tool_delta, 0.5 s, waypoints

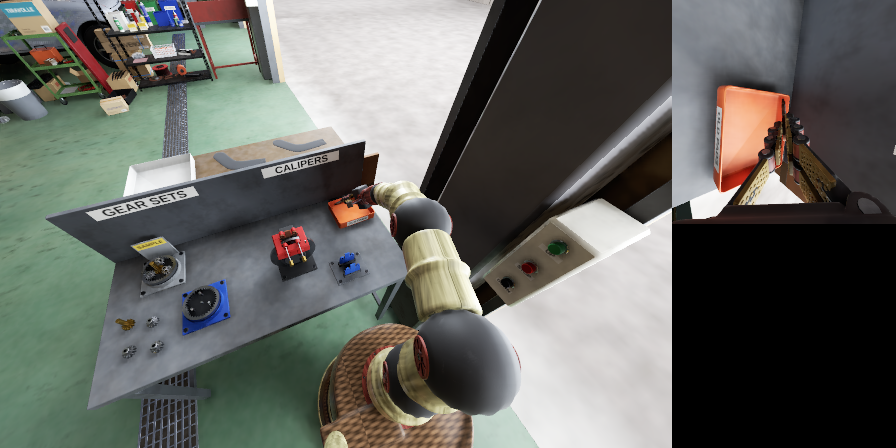R 52 793 763, -42 71 56, -42 -70 58, 4. Camera 927, 0 79 62, 100 0 0

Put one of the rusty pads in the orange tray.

R496455544500500500496
